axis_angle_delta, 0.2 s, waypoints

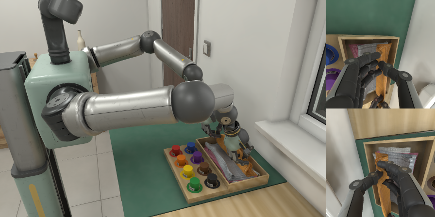R 665 -220 94, 42 0 -91, -91 1 -42, 0, tips 0 -3 142, 23 2 144, 0 14 148, -23 2 144. L 644 -34 102, 42 -1 -91, 91 0 42, 0, tips 0 3 142, 23 -10 143, 0 -13 148, -23 -2 144. Base. Camera 166 -887 721, 23 86 -46, 96 -27 -2

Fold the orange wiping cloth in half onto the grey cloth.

right position: -0.1 0.0 -0.1; gripper: 0.1; thumb: 0.0 1.0 -0.5; index: 0.0 0.1 0.0; middle: 0.0 -1.4 -0.5; ring: 0.0 -0.1 0.0
left position: -0.2 0.0 -0.2; thumb: 0.0 -1.0 -0.5; index: 0.0 0.0 0.0; middle: 0.0 1.4 -0.5; ring: 0.0 0.2 -0.1
base: 0.0 0.0 0.0
